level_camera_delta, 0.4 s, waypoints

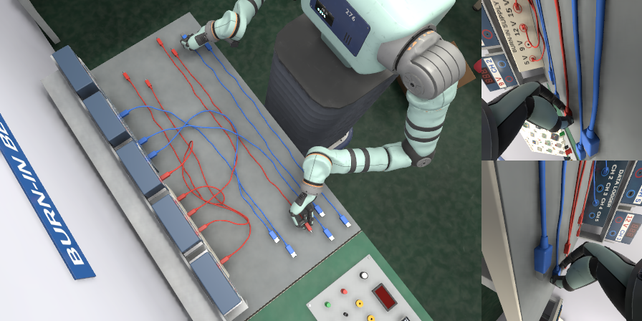R -171 1082 717, -52 62 59, -74 1 -67, 3, tips 13 29 104, 13 53 105, 6 36 62. L 208 1081 88, 40 62 -68, 87 -1 50, 3, tips 13 -27 104, 13 -48 105, 6 -36 62. Base. Camera 1094, 1 97 26, 100 -1 0

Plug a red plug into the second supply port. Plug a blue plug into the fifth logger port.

R485455483506471479497t501510496i501491497m500500495 L482456499518530491497t501491497i501508498m500500495
